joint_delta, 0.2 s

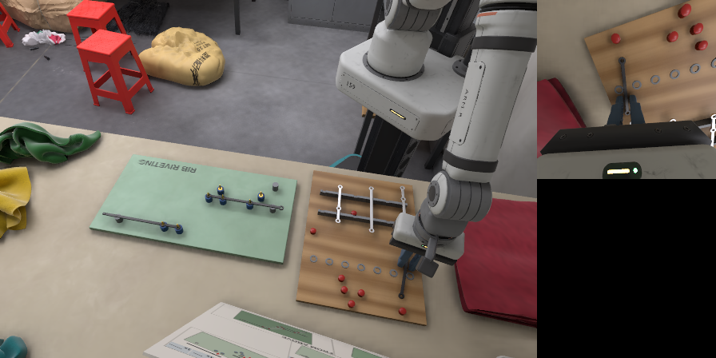R joints -43 46 103 0 31 15, 449 366 22, 0 0 -100, 46 -89 0, 11. Torso joints 525. Base. Camera 869 408 650, -42 -47 -77, -76 65 2

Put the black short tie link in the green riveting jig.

R499501501500498501500 B500500500
